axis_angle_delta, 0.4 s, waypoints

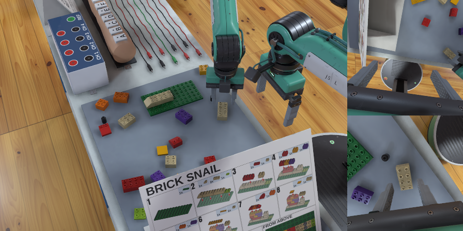R 516 -195 75, -1 0 -100, -88 48 1, 49. L 522 48 298, 1 0 -100, 0 -100 0, 110. Base. Camera 981 574 1020, -24 -62 -75, -92 39 -3

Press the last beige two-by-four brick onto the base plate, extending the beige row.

right position: 0.0 0.0 -0.3
left position: 0.0 0.0 0.0
